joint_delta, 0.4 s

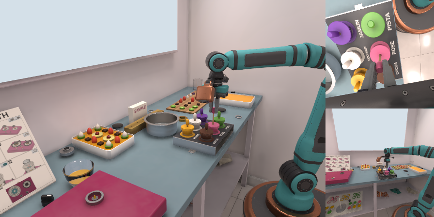R joints -47 -14 107 0 86 -58, 373 329 155, 0 0 -100, -97 -26 0, 14. Base. Camera -202 1181 524, 69 -64 -33, -68 -73 -2

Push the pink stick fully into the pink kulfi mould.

R501500548502451499486 B500500500
